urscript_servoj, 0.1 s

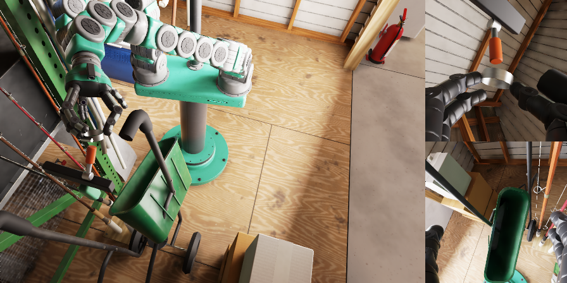R joints 17 -3 9 29 21 16 55, 537 -228 1164, 57 37 -73, 20 -93 -31, 126, tips 0 -75 146, 12 74 147, -12 74 147. L joints -15 17 -16 -1 -52 28 -14, 789 -95 1442, 92 36 -14, -39 83 -40, 30, tips 0 25 146, 12 -25 147, -12 -19 145. Camera 1095 149 1926, -54 0 -84, -10 99 6
servoj([0.2952, -0.0481, 0.1502, 0.4996, 0.3671, 0.2765, 0.9616]) # right
rq_move(0) # right
set_thumb([0.000, -0.075, 0.146]) # right
set_index([0.012, 0.074, 0.147]) # right
set_middle([-0.012, 0.074, 0.147]) # right
servoj([-0.2564, 0.2975, -0.2800, -0.0170, -0.8999, 0.4905, -0.2378]) # left
rq_move(194) # left
set_thumb([0.000, 0.025, 0.146]) # left
set_index([0.012, -0.025, 0.147]) # left
set_middle([-0.012, -0.019, 0.145]) # left

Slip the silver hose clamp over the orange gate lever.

servoj([-0.3193, 0.3151, -0.2575, -0.0192, -1.0115, 0.4935, -0.2662]) # left
rq_move(226) # left
set_thumb([0.000, 0.019, 0.144]) # left
set_index([0.012, -0.017, 0.145]) # left
set_middle([-0.012, -0.018, 0.145]) # left
